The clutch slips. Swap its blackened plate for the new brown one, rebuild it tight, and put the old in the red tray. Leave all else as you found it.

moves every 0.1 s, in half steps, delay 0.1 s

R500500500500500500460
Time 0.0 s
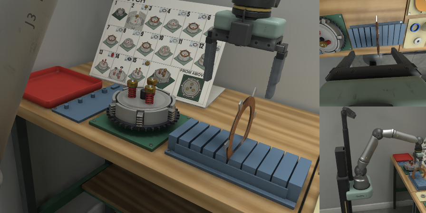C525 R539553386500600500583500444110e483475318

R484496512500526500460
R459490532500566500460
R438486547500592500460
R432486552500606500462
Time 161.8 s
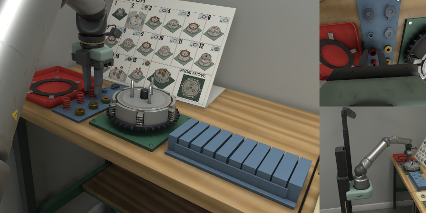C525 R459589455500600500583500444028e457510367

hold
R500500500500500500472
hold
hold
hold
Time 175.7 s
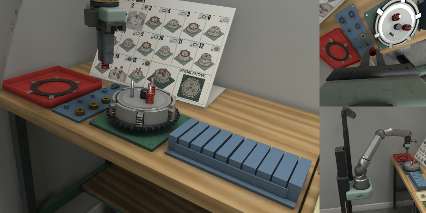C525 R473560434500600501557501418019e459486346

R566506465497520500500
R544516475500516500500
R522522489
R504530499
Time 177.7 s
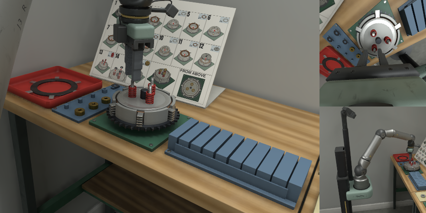C525 R488565429500600501547501412030e464484343

R487494591504476495500
R487510598505478496500
R488520600505478496500
R487530594506476495500
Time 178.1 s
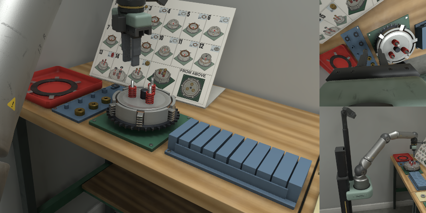C525 R486564450503600504562501421030e465497356

R488548585505476494500
R489564567505476494500
R494578546506476495500
R498576524506478495500
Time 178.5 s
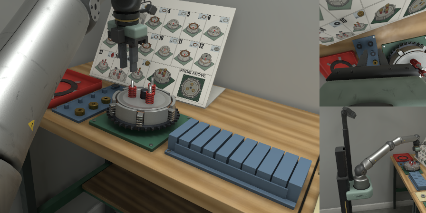C525 R483576466506599508576501435030e466519371

R500570510504482495500
R500548503502490496500
R500522500502496499500
hold
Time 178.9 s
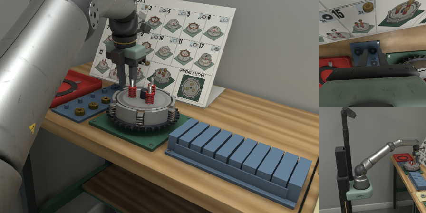C525 R483589468508599511583500444030e465522373

hold
hold
R503512500
R501522502
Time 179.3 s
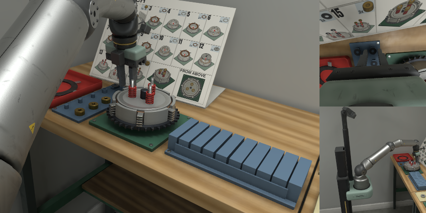C525 R483589468508599512583500444030e465521373

R500516500
hold
R500498500
hold
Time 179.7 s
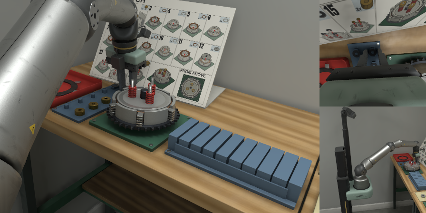C525 R483592468508599512583500444030e465522373

R500500500500500500470
hold
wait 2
R500498500
R500484500
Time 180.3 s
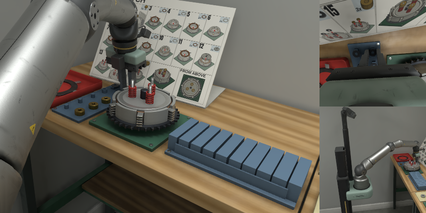C525 R483592468508599512583500444022e465522373

R500466500
R502442499
R504426495
R509418481
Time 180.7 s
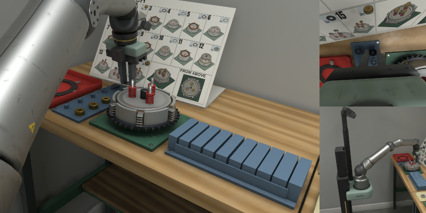C525 R483585468508599512583500444022e465521372

R517420465
R526434447
R531452430
R537468421
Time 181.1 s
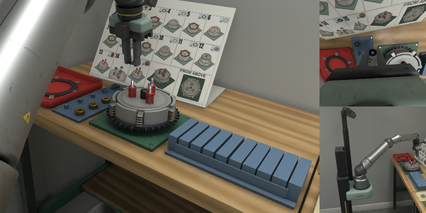C525 R487568461508599512583500444022e466508365

R539480417e502426434
R539490417e500436436
R537496419
R533512434
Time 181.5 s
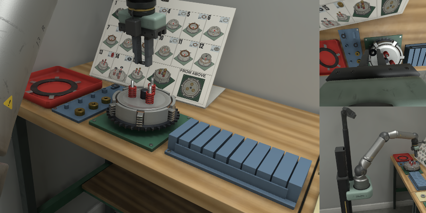C525 R495563443508599512583500444022e467490350

R523526454
R512520476
hold
hold
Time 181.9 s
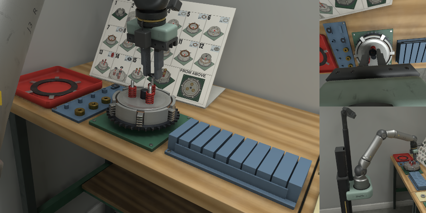C525 R501566432508599512583500444022e468484342

hold
R500504500
R500510500
R498514501
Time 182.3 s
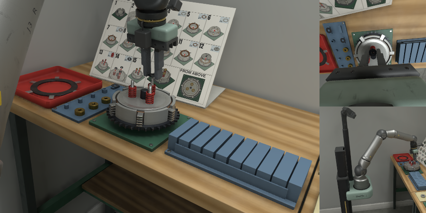C525 R500566432508599512583500444022e468484342

R498518501
R500520500
R500518500
R500512500
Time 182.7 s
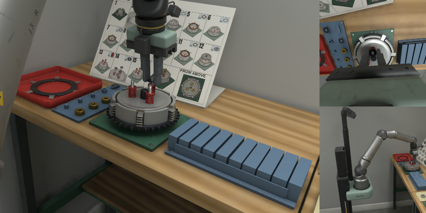C525 R500570432508599512583500444022e468485343

hold
hold
R500502500500500500510
R500502500500500500508
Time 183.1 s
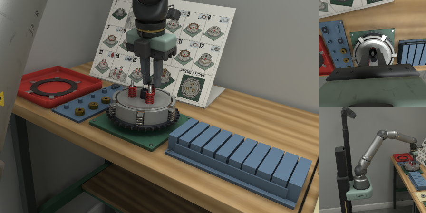C525 R500572432508599512583500444022e469485344

hold
hold
R500496500
R500478500
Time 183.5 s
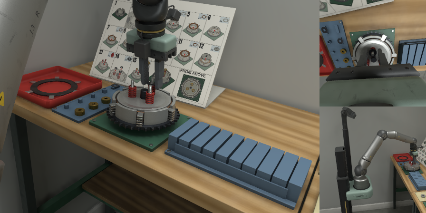C525 R500572432508599512583500444030e469485344

R496460505
R476456525497500502500
R453466551494500505500
R437490570492500503500
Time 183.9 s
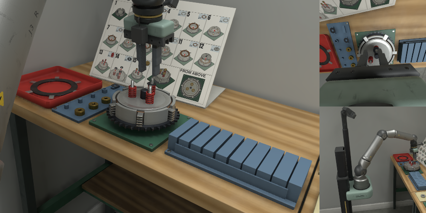C525 R497564436506599510583500444030e468486344

R430512578494500505500
R432534577494500505500
R441552568495500504500
R454572549495500504500
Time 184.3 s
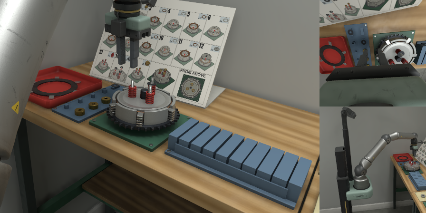C525 R482568452503600504583500444030e465500359

R471586531494500505500
R486584515495500504500
R494572505498500504500
R497540500
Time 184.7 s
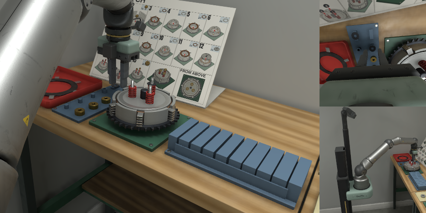C525 R476586458501600500583499444030e464514369

R501512502500500500500
hold
hold
R502512499
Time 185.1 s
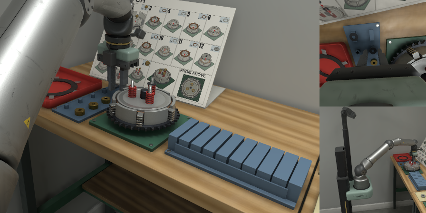C525 R476589459500600500583500444030e464516370

R500522500
R500516500
R499504498
hold
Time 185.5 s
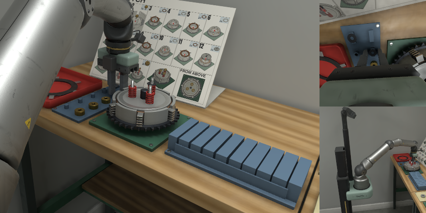C525 R476592458500600500583500444030e464517370

hold
R500500500500500500470
hold
hold
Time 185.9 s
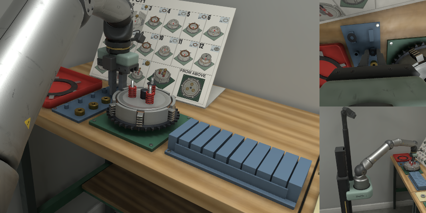C525 R476592458500600500583500444022e464517370

hold
R500498500
R500484500
R500466500
R502440499
R505418494
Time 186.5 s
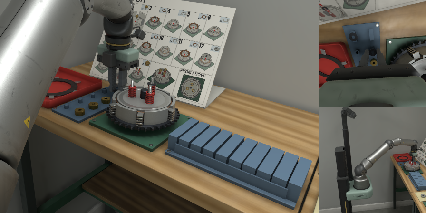C525 R476588458500600500583500444022e464515370

R515410477
R524418458
R535438440
R544458424
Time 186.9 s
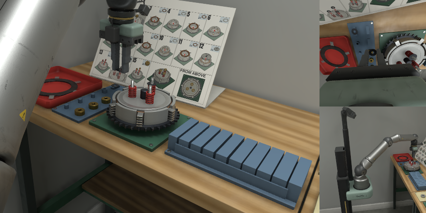C525 R479570453500600500583500444022e465506364

R549474418
R551482414
R551490414
R549496418
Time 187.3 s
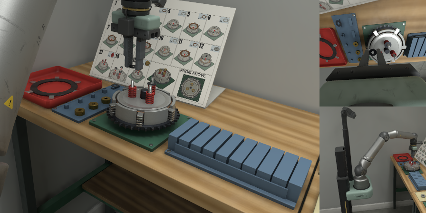C525 R490563435500600500583500444022e468489348

R541512431
R530526449
R516520474
hold
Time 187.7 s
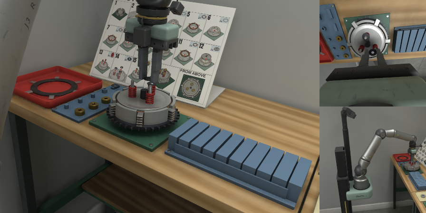C525 R499566420500600500583500444022e470481338

R500500500
hold
hold
R500504500
R501508502
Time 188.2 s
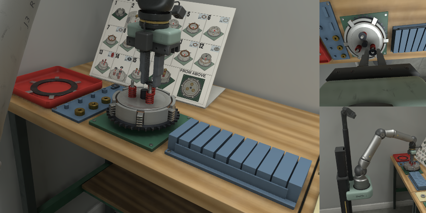C525 R499566419500600500583500444022e470481337

R501514502
R500518500
R500522500
R500520500
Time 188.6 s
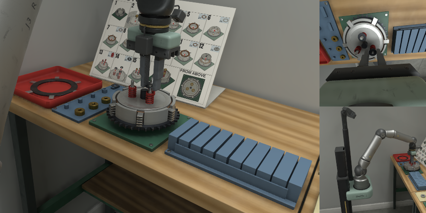C525 R499569419500600500583500444022e470482338

R500510500
hold
R500502500
hold
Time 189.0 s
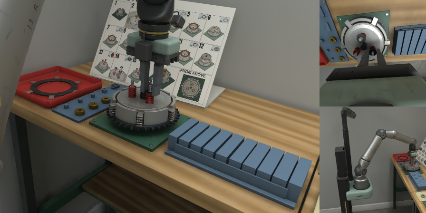C525 R499572419500600500583500444022e470482339

R500502500500500500510
R500502500500500500508
hold
hold
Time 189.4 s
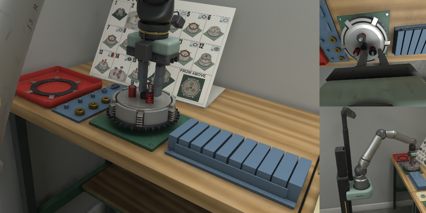C525 R499572419500600500583500444030e470482339

R500496500
R500478500
R498460504
R487454527503500498500
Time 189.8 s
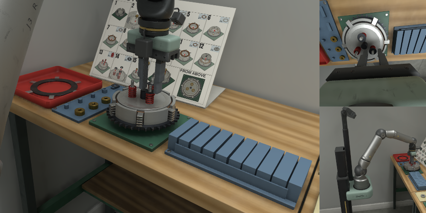C525 R499569419500600500583500444030e470482338

R474462556506500495500
R464480576508500494500
R460498584508500494500
R457506588506500495500
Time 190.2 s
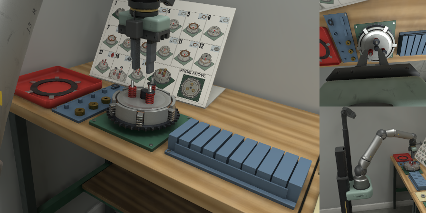C525 R493562432504600505583500444030e468484342

R457510588506500495500
R457510588509500496500
R457510588509500496500
R459514587508500494500
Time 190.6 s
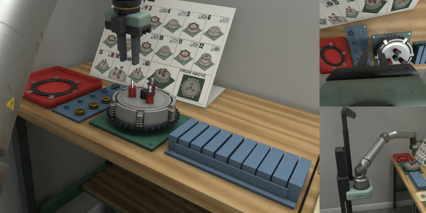C525 R484564452507599510582500443030e464495355

R461520585508500494500
R462534577509500496500
R468554568511500495500
R479568550510498493500
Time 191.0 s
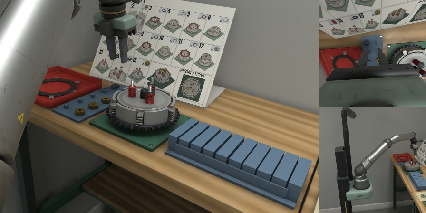C525 R475571470511598516582500443030e460514369

R490574530508500494500
R495570514508500497500
R498560504506500498500
R503534500503500498500
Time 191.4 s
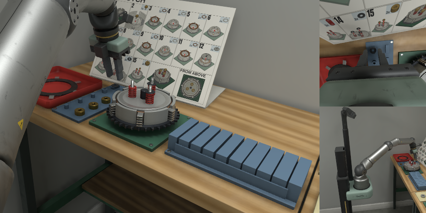C525 R473586476515597522583500444030e457522373

hold
R500500500
hold
R500502500
R500512500
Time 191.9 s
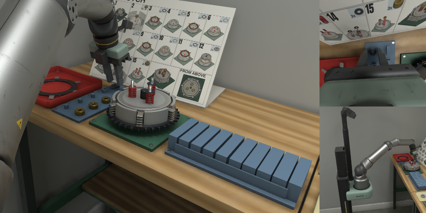C525 R473589476516596522583500444030e457521373

R500522500
R499516498
hold
hold
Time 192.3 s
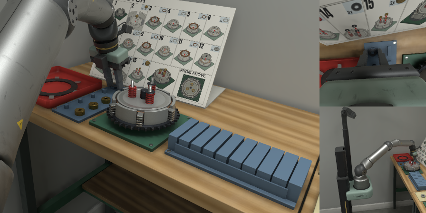C525 R473593475516596522583500444030e457522373

hold
R501500502500500500470
hold
hold
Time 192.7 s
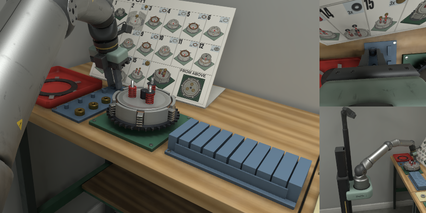C525 R473592476516596522583500444022e457522373

hold
R500498500
R500486500
R500466500
R500442497
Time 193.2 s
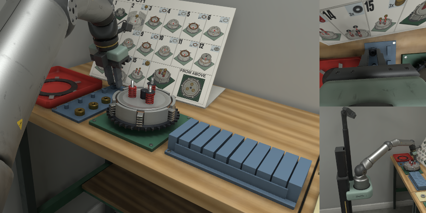C525 R473590476516596522583500444022e457522373

R503424493
R506414478
R512420462
R519436441
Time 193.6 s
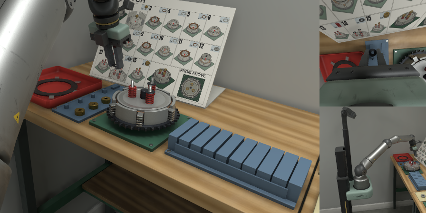C525 R474573472516596523583500444022e457515370

R525456425500500500500
R528470416
R528482413
R530490412
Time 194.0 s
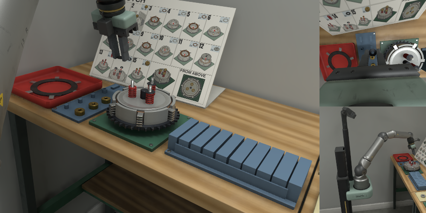C525 R479564455516596523583500444022e458495355

R529490410
R529494410
R528500413
R523516429
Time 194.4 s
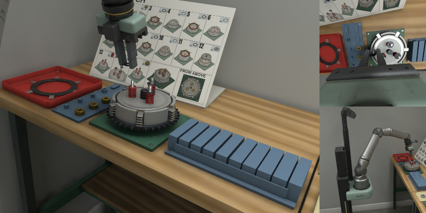C525 R486562435516596523583500444022e460481339

R516528451
R508522477
R503506493
hold
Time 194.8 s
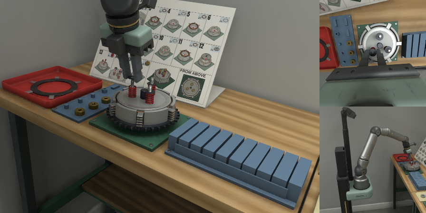C525 R489566426516596523583500444022e460476331

hold
R498504501
R498508501
R500514500
R500518500
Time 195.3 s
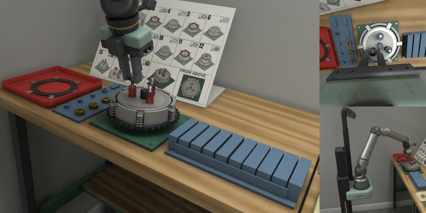C525 R489568426516596523583500444022e460476331

R500520500
R500518500
R500510500
R500504500
